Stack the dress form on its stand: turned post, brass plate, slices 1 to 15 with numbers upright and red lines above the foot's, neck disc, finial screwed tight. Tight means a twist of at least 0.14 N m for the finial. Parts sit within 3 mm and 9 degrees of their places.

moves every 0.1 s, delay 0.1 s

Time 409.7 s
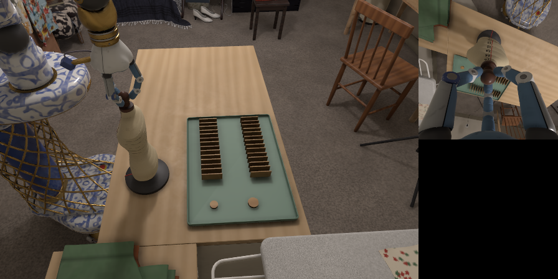C549 R444614383500600499514501599023t500480647i517509646m483510647e373538423

R500499500500506500500
R500499500500510500500
R500499501500522500500
R500499501500539500500
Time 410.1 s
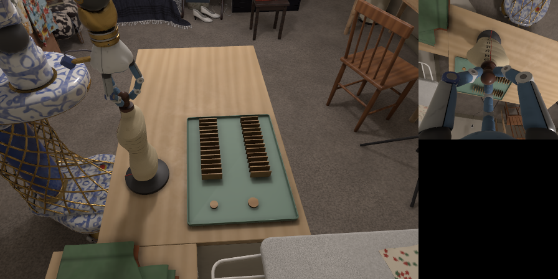C549 R444614383499600499533501594023t500480647i517509646m483511646e374538423

R500499501500550500500
R500499501500553500500t500507497i493498497m508494496
R500499501500553500500t500508496i492497496m509493495e503500503
R500499501500554500500
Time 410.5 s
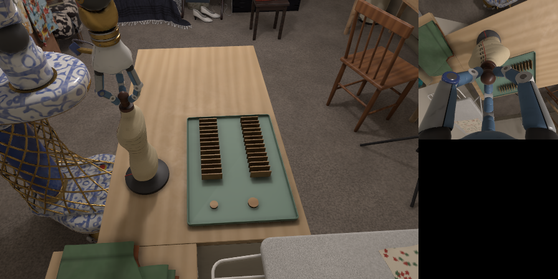C549 R444614383499600499585502553023t500480647i517509646m483510646e376538426

R500499501500554500500i492497496m509493495
R500499501500554500500
R500499500500553500500m509492495
R501499500500554500500
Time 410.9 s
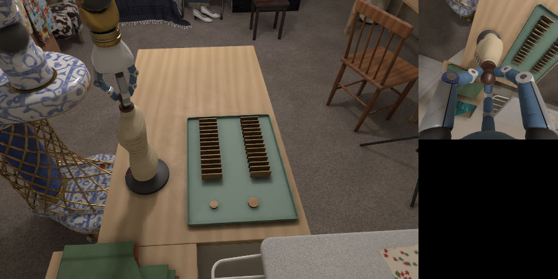C549 R444614383498600500594502465023t500481646i516509645m482510646e378538428

R501499500500554500500
R500499500500554500500
R500499500499554499500
R500499500499554500500
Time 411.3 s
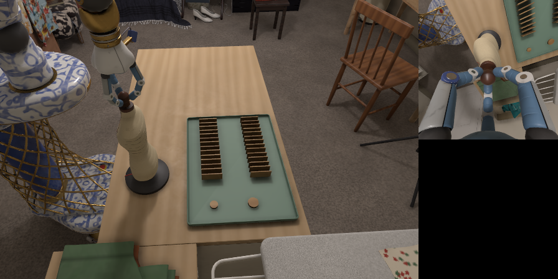C549 R444614383498600500548501412023t500481646i516509645m482510646e380538431

R500499500500554500500
R500499500500553499500
R500499500500554499500
R500499500500554500500
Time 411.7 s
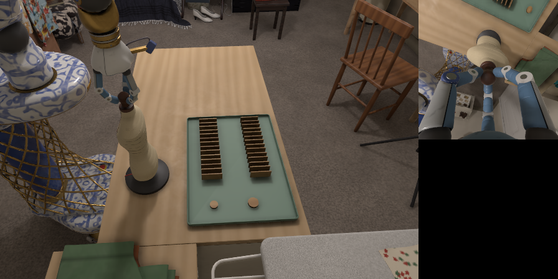C549 R444614383500600501459500409023t500481646i516509645m482510646e382538433

R500499500500554500500
R500499500500554500500
R500499500500554500500
R500499500500554500500
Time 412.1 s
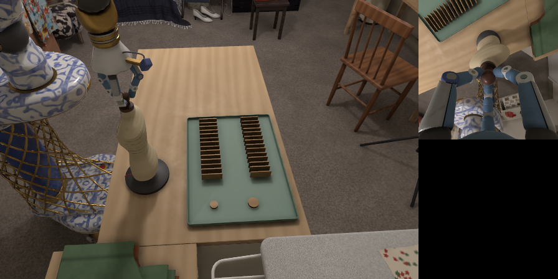C549 R444614383500600500409500458023t500481646i516510645m482510646e384539436

R499499500500554500500e502500505
R499499500500554500500
R500499500500542500500
R500499501499520500500
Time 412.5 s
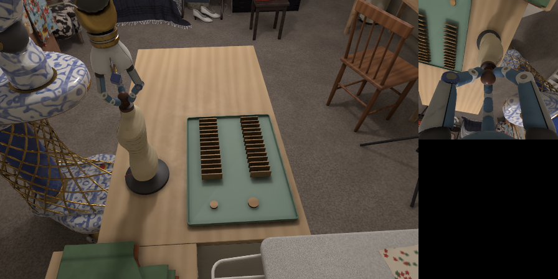C549 R444614383501600500408501540023t500481646i517509645m483510646e385539439

hold
R500499500500500500500t500506498i494497498m508493496
Rt500505498i496498499m506494497
hold
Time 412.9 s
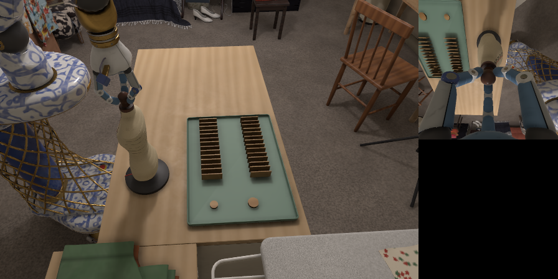C549 R444614383501600499410501544023t500481646i517509646m482510646e385539439

Rt500503499i498499499m503497498
Rt500501500i500500499m501500500
Rt500499500m499500500
Rt500498500i501501500m499501500
Ri502501500m498501500
Rt500497499i503502500m498501499
Rt500496500i503502500m497502500
Rt500496500
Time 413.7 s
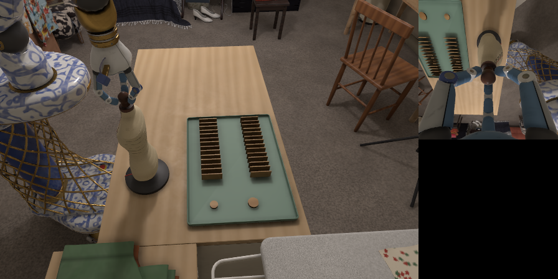C549 R444613383501600499410501544032t500476646i521512646m479512646e385539439

Ri502502501m497501501
Rt500498500i502501501m498501500
R500500500500488500500
R500500500500466500500
R500499500500450500500
